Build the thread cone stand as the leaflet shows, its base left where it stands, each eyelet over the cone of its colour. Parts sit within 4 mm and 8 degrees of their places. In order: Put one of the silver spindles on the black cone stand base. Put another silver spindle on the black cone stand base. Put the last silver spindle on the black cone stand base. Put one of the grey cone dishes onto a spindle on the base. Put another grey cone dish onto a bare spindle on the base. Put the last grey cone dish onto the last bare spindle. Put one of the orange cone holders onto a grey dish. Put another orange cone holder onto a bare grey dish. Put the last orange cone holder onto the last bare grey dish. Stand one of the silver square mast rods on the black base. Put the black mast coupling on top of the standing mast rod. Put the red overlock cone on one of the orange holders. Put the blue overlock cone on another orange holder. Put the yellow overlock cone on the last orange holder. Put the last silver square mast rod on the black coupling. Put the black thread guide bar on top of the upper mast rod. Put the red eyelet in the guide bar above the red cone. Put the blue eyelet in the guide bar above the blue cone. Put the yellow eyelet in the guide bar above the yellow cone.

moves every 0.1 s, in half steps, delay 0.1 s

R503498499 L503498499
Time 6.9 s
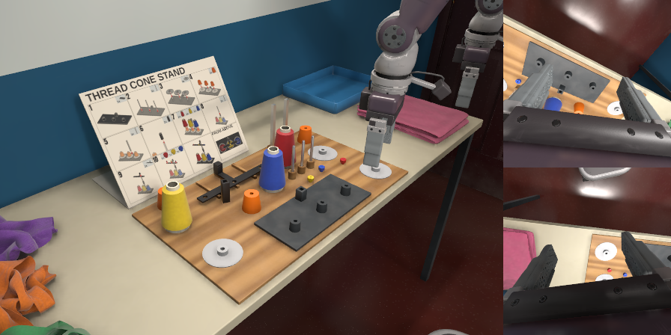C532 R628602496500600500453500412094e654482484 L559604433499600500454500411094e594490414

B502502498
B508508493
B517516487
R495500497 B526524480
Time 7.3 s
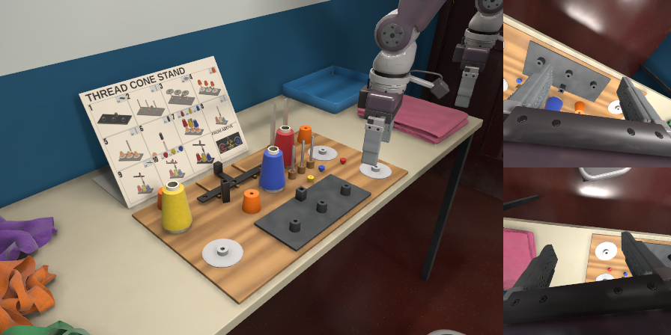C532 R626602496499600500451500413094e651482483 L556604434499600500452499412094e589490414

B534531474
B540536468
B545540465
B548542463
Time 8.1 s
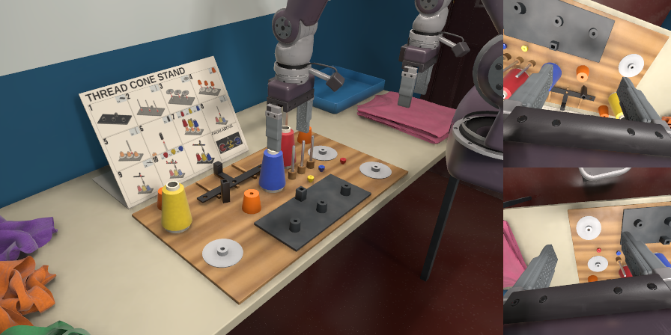C532 R591602496500600500435500424094e614482478 L510604449500600500435500424094e540490423

L503498499 B539535469
B532530474
B525523480
B517515487
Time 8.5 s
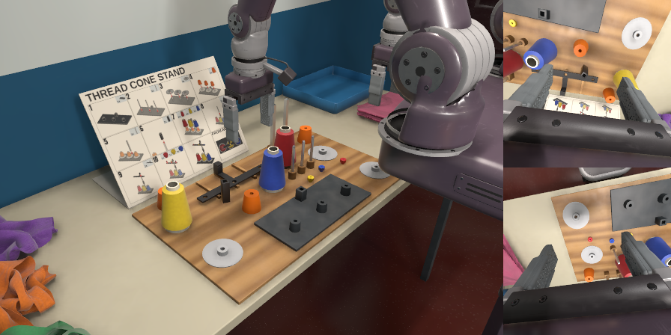C532 R578603498500600500429500430094e600481478 L494605458500600500430500429094e522490429

R507498499 B508508494
hold
hold
hold
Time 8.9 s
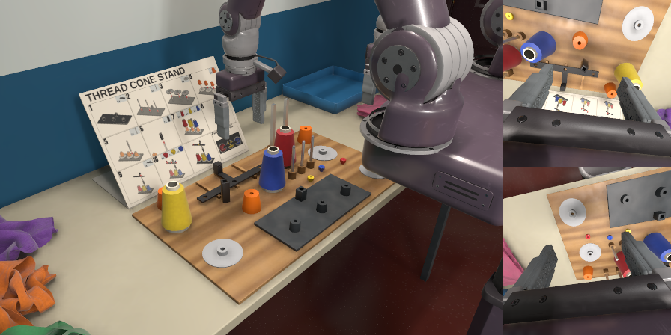C532 R577602498500600500428500431094e598481478 L492604459499600500429500430094e519490430

hold
hold
hold
hold
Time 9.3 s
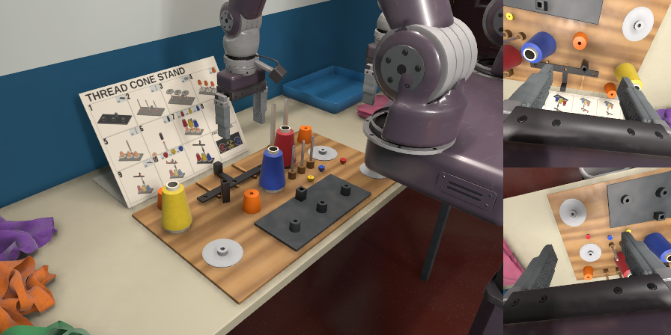C532 R576603498500600500428500431094e598482478 L492604459500600500429500430094e519490430

hold
R506520501500500500460 L516504512500500500460
R508544506500500500460 L528514529500500500460
R513568511500500500460 L541524547500500500460
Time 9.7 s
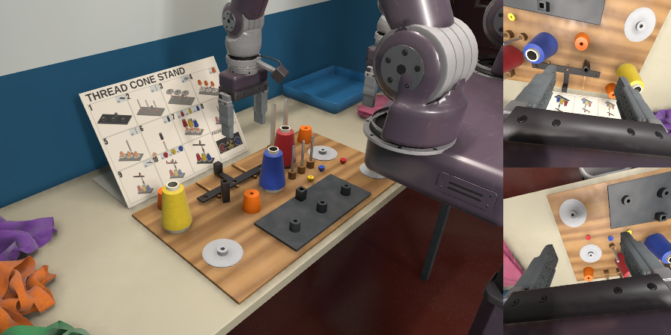C532 R577607498500600500428500431061e595485481 L495606462500600500429500430055e520491432

R516584512500500500485 L552528557500500500473
R520594514 L560532563
R520596514502498501500 L564532565
R521596512e486592542 L564532565e516518530
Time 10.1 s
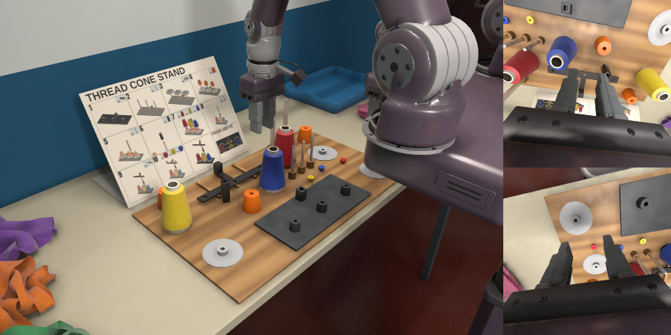C532 R580624501500600500428500430046e589496490 L505612473499600500429499430028e524496440

R519598512 L563534567
R517590511 L563538567
R514580512 L559540565
R512560508 L551544554
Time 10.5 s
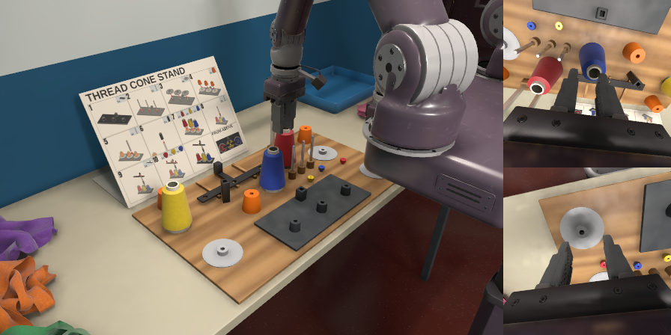C532 R584647505500600500429500430046e586520501 L519621490499600500429499430028e533506453

R509540504 L541548543
R504518500 L525542526
L513532511
R499498497 L504516502
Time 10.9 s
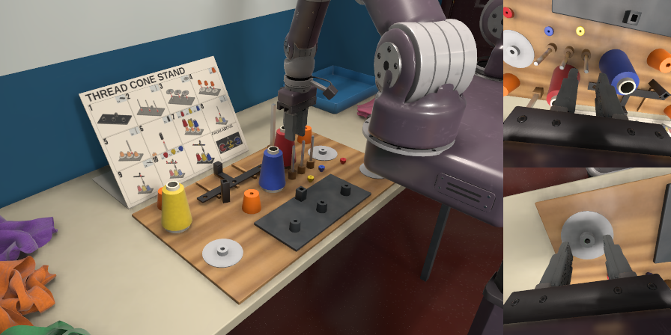C532 R586652505500600500429500430046e586525504 L526630497500600500429500430028e536515459

L501506498
hold
L499498497500500500500
hold
hold
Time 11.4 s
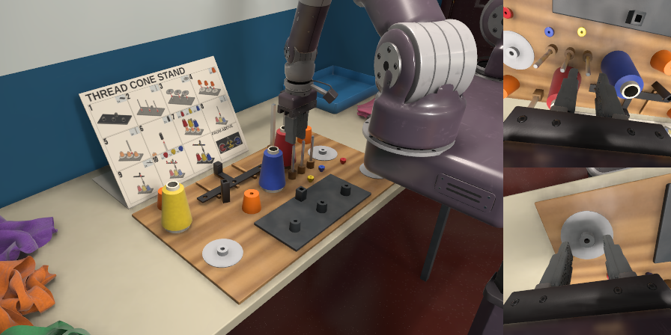C532 R586652505500600500429500430046e586525504 L526631497500600500429500430028e536516459

hold
L502498496
R500496496 L500496496
L500496496
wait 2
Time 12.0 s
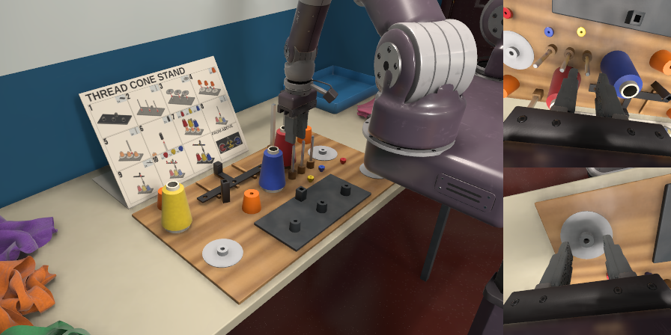C532 R585652505500600500429500430046e585525503 L526631496500600500429500430028e536516459

hold
R502518501 L499514497
R501534503500498500500 L498532499
R501534503 L498540499
R500524500500500500500 L499538497
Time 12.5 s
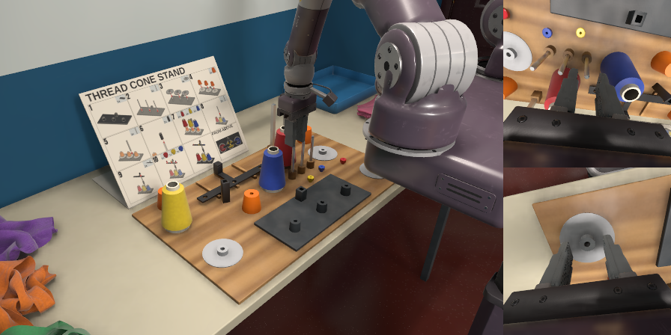C532 R586657506500600500429500429046e585531505 L525635496500600500429500430028e536520461

R501512498 L500532496
L502522496
hold
hold
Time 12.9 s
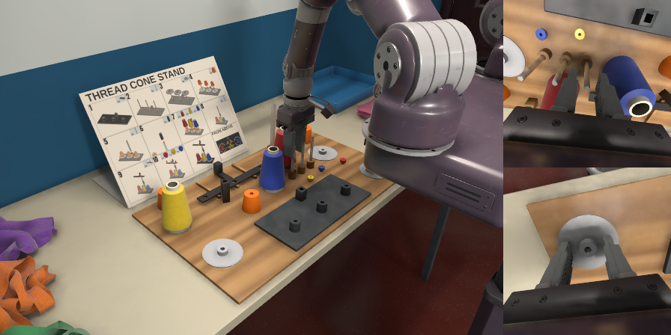C532 R586659506500600500429500430046e585532505 L525641496500600500429500430028e535525462

L499498497
hold
L499500497500500500472
hold
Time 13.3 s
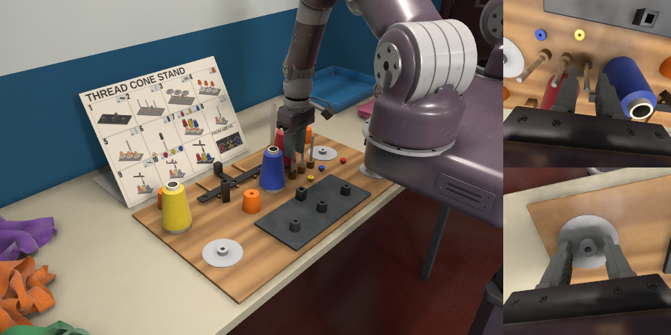C532 R586659506500600500429500430046e585532505 L525641496500600500429500430027e535525462

L501498498
hold
L501494498
L501480498
L499466497
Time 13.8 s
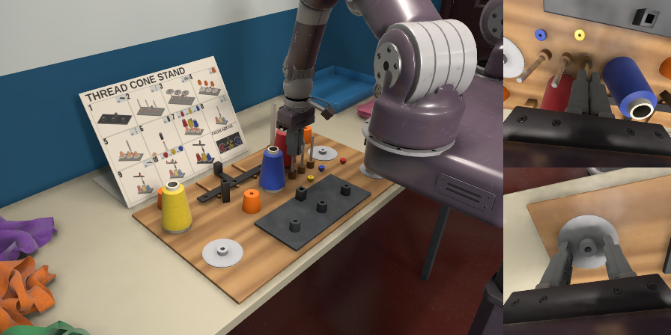C532 R586659506500600500429500430046e585532505 L525641496500600500429500430006e535525462

L500454496
L503450490
L512452468
L523458440
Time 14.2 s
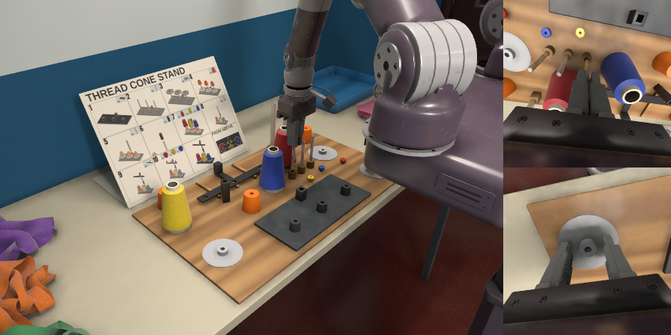C532 R586659506500600500429500430046e585532505 L525633496500600500429500430006e536517459

L529472419
L533488407
L536500402
L534506405
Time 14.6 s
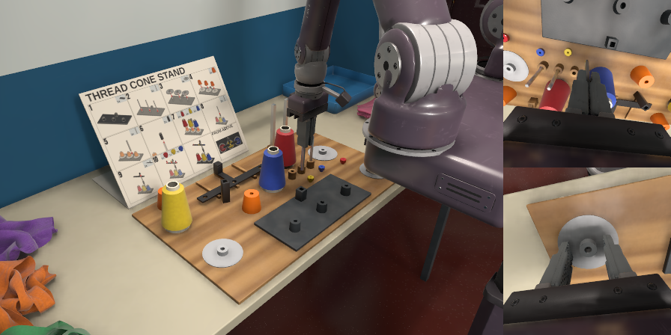C532 R586659506500600500429500430046e585532505 L532627478500600501429500430006e539505452

L534508410
L529506419
L522504437
L514502458
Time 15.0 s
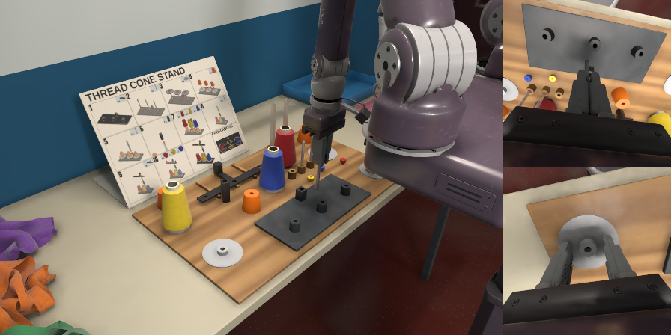C532 R586659506500600500429500430046e585532505 L539629460500600500429500430006e542503449

L508502479
L504500493
hold
hold
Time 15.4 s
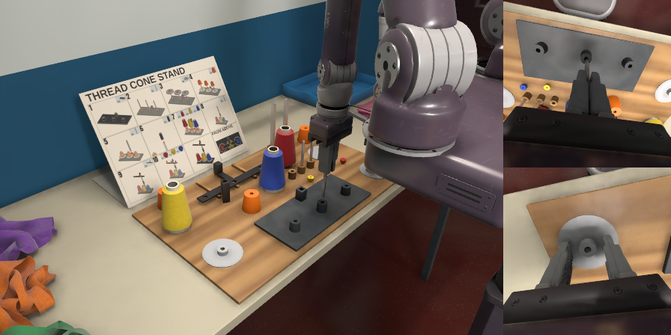C532 R586659506500600500429500430046e585532505 L540629457500600500429500430006e542503449

hold
L501510498
L501524498
L500526500
L500522500
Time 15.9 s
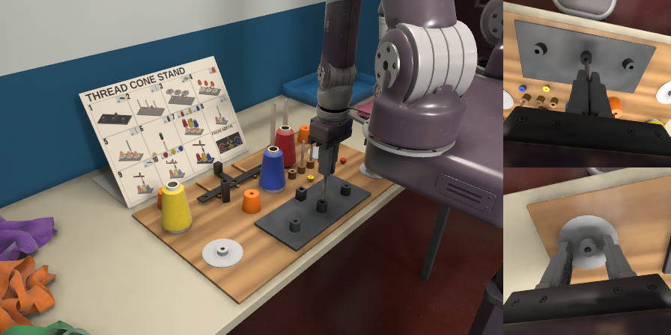C532 R586659506500600500429500430046e585532505 L540632457500600500429500430006e542506450

L501520498
L502518496
L502518496
L501516498
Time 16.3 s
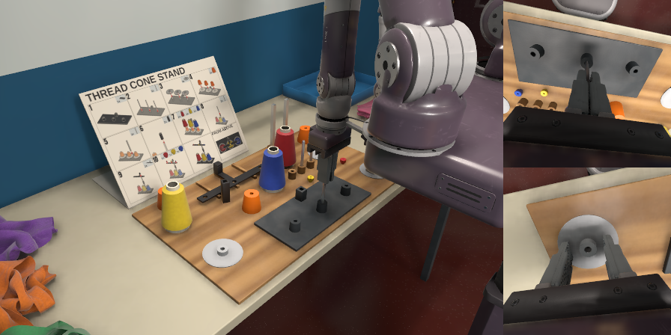C532 R586659506500600500429500430046e585532505 L540637457500600500429500430006e541510452

L501510498
hold
hold
hold
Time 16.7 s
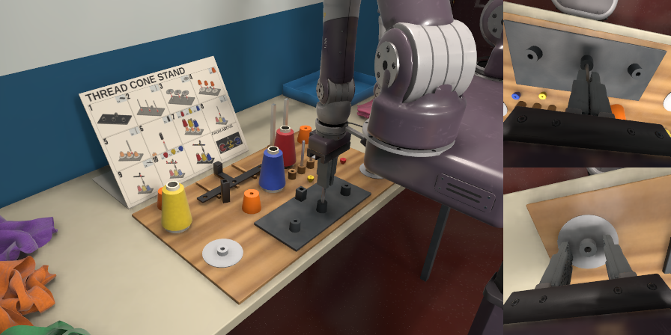C532 R586659506500600500429500430046e585532505 L540639457500600500429500430006e541513454

L501498498500500500522
hold
hold
L499498497
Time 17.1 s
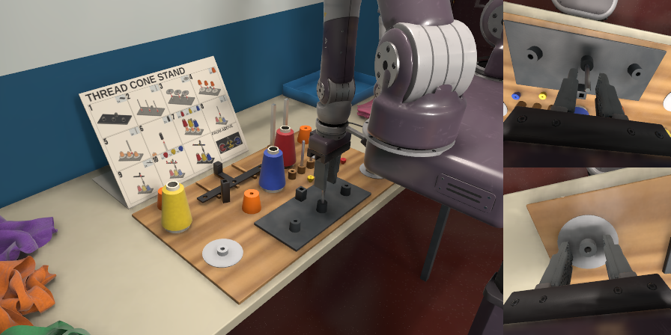C532 R586659506500600500429500430046e585532505 L540639457500600500429500430028e541513454

L499488497
L501466498
L501452512
L499448533
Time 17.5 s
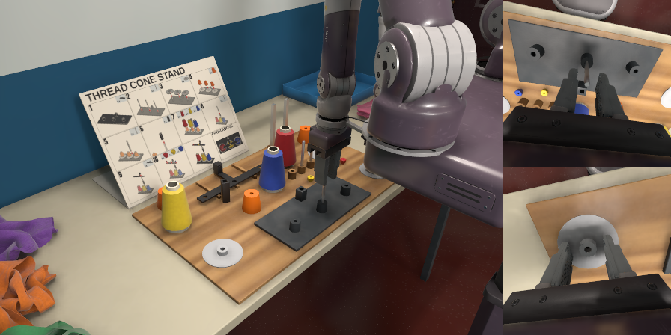C532 R586659506500600500429500430046e585532505 L540633458500600500429500430028e542507451

L498460562
L499480587
L499498600
L498504604
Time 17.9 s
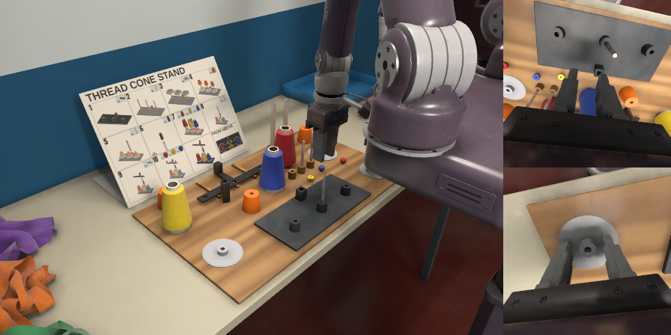C532 R586659506500600500429500430046e585532505 L540628475500600500429499430028e544505453

L498506602
L498506602
L498506597503500499500
L498506593
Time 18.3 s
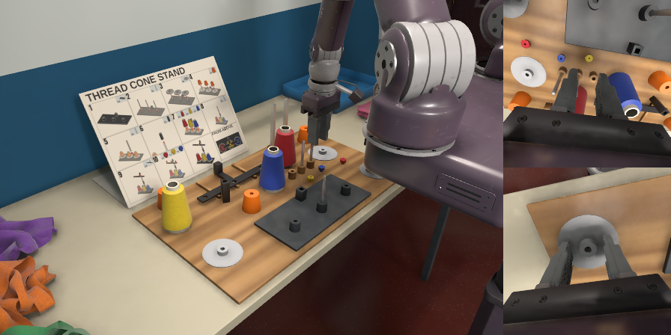C532 R586659506500600500429500430046e585532505 L540629495500600499429499430028e545512458

L499506578
L499504555
L498500530
L499498511
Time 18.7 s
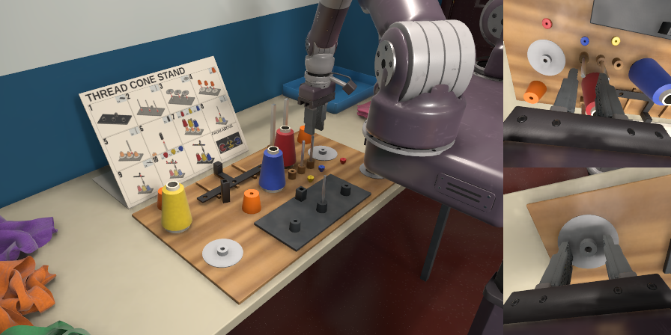C532 R586659506500600500429500430046e585532505 L539631510500600499429500430028e546521464

hold
hold
L501516498
L501532498
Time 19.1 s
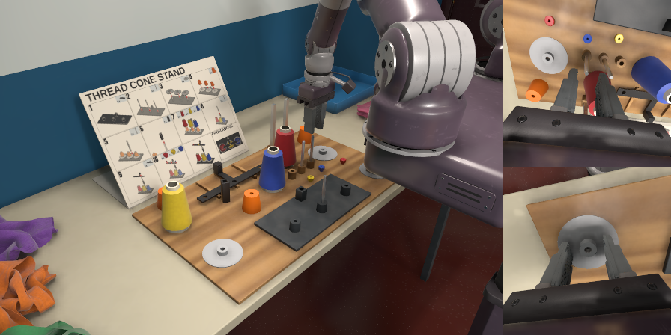C532 R586659506500600500429500430046e585532505 L539632510500600500429500430028e546523464

L501540498
L499538497
L500532496
L500522496
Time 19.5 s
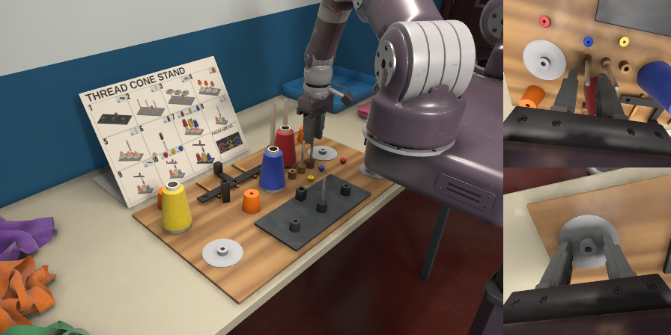C532 R586659506500600500429500430046e585532505 L539640510500600500429500430028e545530466

hold
L501502498
hold
hold
L499498497500500500472
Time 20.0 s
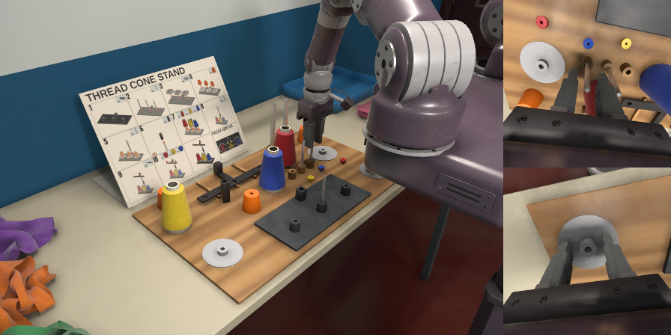C532 R586659506500600500429500430046e585532505 L540642511500600500429500430028e545531466

hold
hold
hold
L499494497
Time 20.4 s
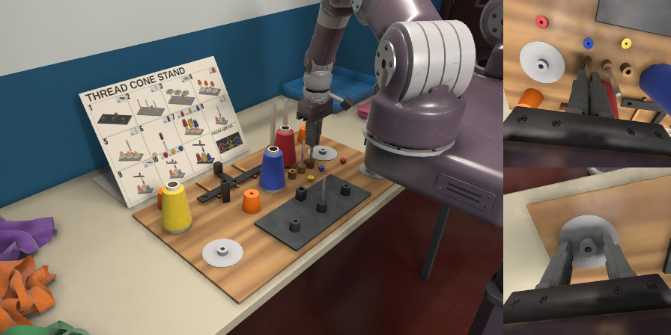C532 R586659506500600500429500430046e585532505 L539642511500600500429500430006e545531466

L499478497
L502460496
L504448491
L510446480
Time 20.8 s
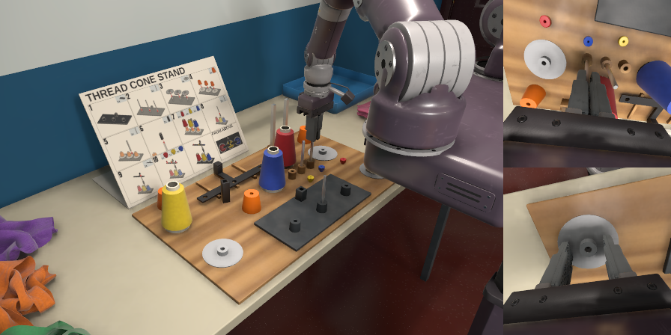C532 R586659506500600500429500430046e585532505 L540635510500600500429500430006e546525465

L525456450
L540474419
L547488401
L549498397
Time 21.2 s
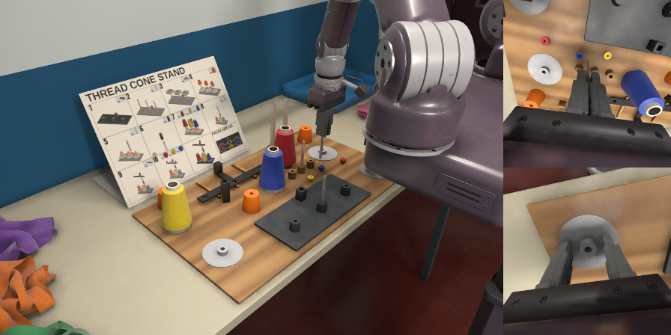C532 R586659506500600500429500430046e585532505 L547629496500600501429500430006e550512459

R499498497 L548502399e531468482
Re498500499 L545504410e529474487
L536502428
L522502451
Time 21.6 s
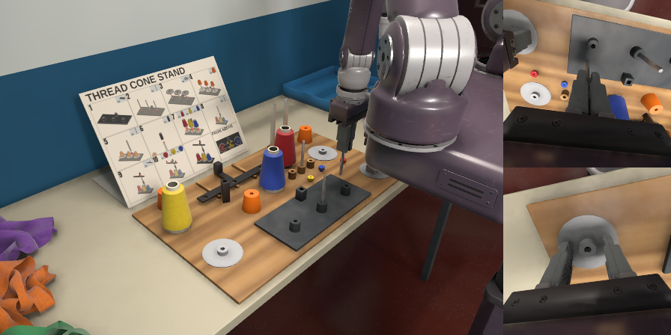C532 R586659506500600500429500430046e585532505 L556630479500600500429500430006e555507456

L511500474
hold
hold
hold
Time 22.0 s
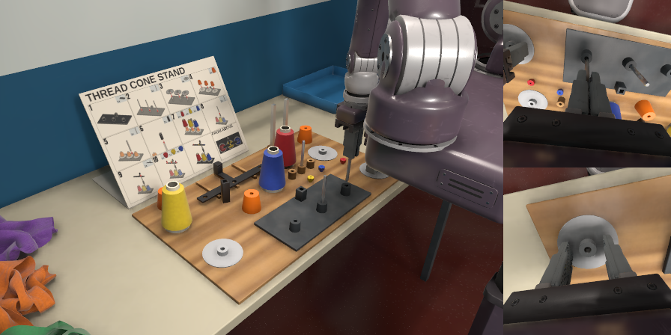C532 R586659506500600500429500430046e585532505 L558630475500600500429500430006e557506455

L501510498
L504522497
L501524498
L501520498
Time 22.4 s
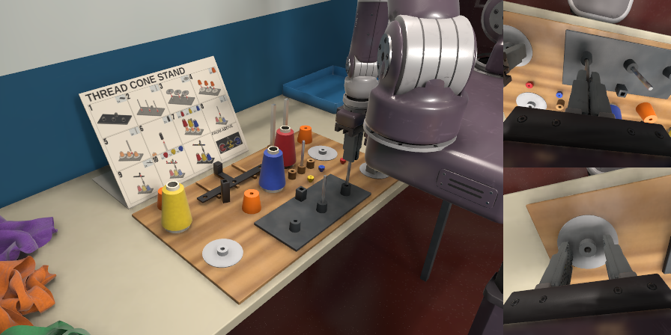C532 R586659506500600500429500430046e585532505 L558633475500600500429500430006e557508456

L501518498
L501520498
L499520497
L499516497
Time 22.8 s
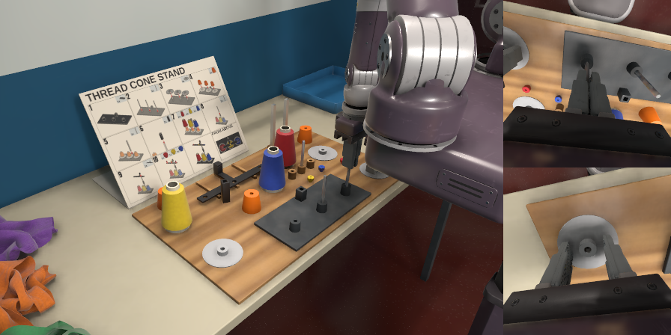C532 R586659506500600500429500430046e585532505 L558638475500600500429500430006e557514458

L501510498
L501502498
hold
hold
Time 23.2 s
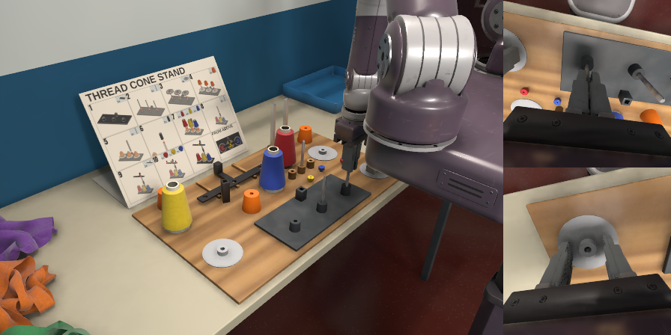C532 R586659506500600500429500430046e585532505 L558640475500600500429500430006e557515459

L499500497500500500522
hold
hold
L501498498
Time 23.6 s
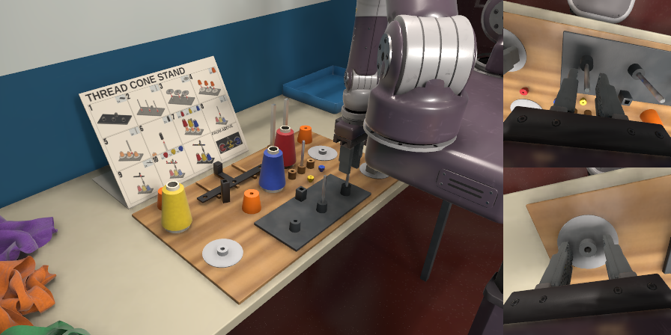C532 R586659506500600500429500430046e585532505 L558640475500600500429500430028e557515459

L501486498
L501466498
L493452505
L482450518
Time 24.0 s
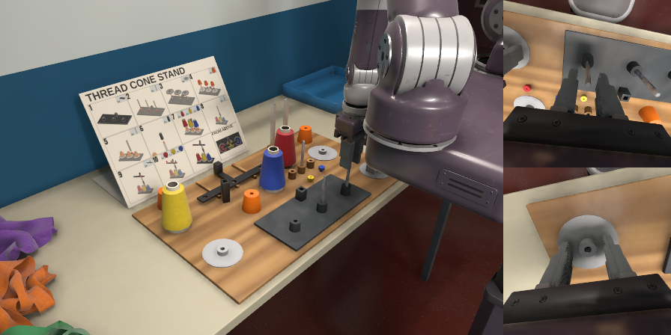C532 R586659506500600500429500430046e585532505 L557634475500600500429500430028e557510457

L464458536
L447478556
L437496569
L432506573
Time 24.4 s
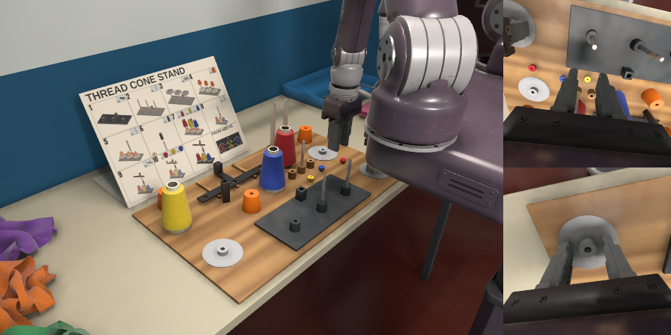C532 R586659506500600500429500430046e585532505 L549628485500600500429500430028e552507456

L435508568
L442508563
L453506550
L466504537
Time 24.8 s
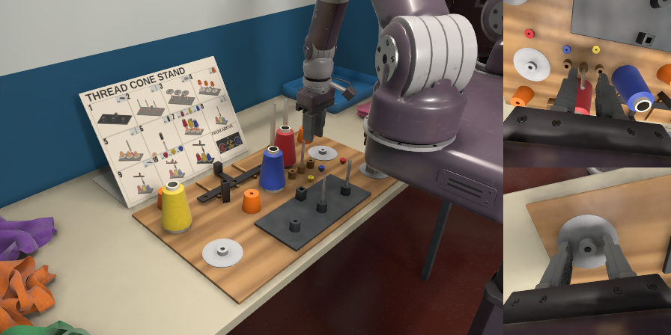C532 R586659506500600500429500430046e585532505 L535630501500600499429500430028e542516461

L479502521
hold
hold
hold
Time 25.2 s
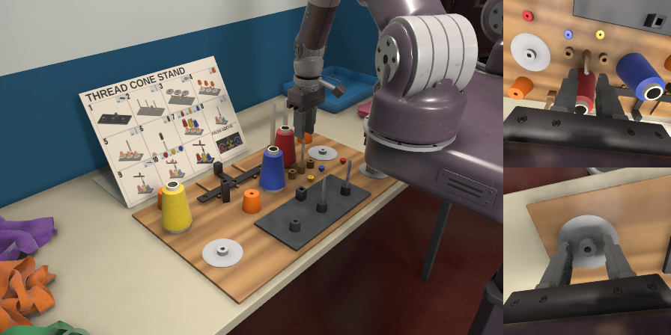C532 R586659506500600500429500430046e585532505 L532631504500600500429500430028e541519462

hold
L501514498
L501532498
L502540496
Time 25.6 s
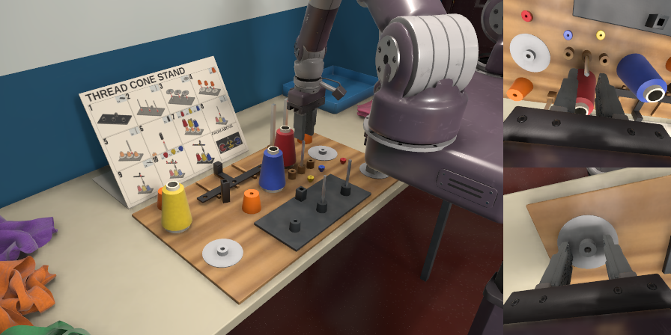C532 R586659506500600500429500430046e585532505 L532634503500600500429500430028e541521463

L501538498502500501500
L499530497
L499522497
L499510497
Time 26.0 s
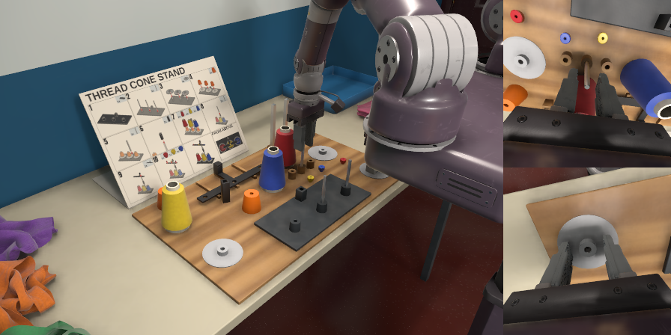C532 R586659506500600500429500430046e585532505 L532641504500600500429500430028e540527464

hold
hold
L501498498500500500472
hold
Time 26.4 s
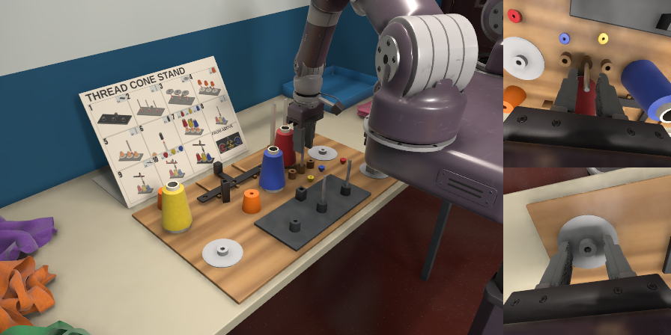C532 R586659506500600500429500430046e585532505 L532642504500600500429500430010e540528464

hold
hold
L499494497
L499480497
L499464497
